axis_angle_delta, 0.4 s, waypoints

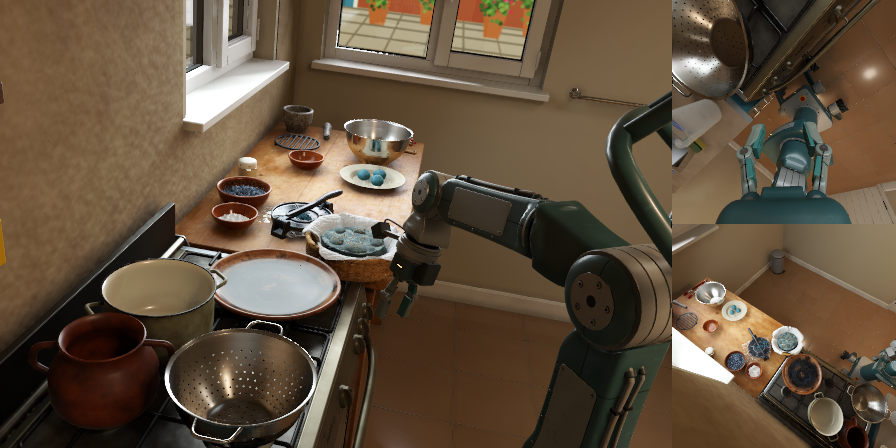R 268 -243 254, 20 17 -96, -60 -76 -26, 42. Base. Camera 192 626 802, 19 -89 -43, -96 -25 10

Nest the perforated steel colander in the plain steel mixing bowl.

position: 2.0 -0.2 0.4; rotation: 0.34 -0.21 -0.92 16.4
